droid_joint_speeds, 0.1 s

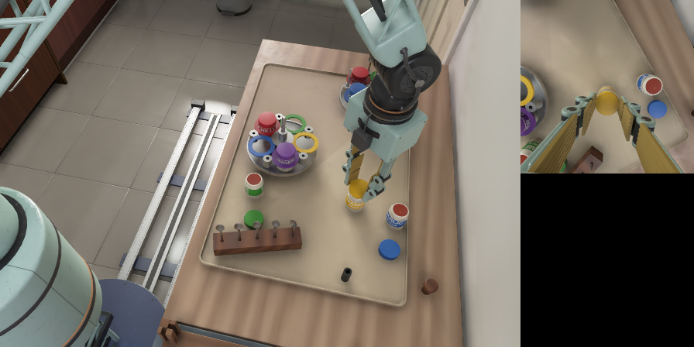R joints 63 43 104 0 33 -23, 376 -688 920, 0 0 -100, -64 -76 0, 44. Torso joints 156. Camera -180 -590 1684, 57 13 -81, 23 -97 0

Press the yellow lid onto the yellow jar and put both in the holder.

[0.00, 0.00, 0.00, 0.00, 0.00, 0.00, 0.80, 0.000]
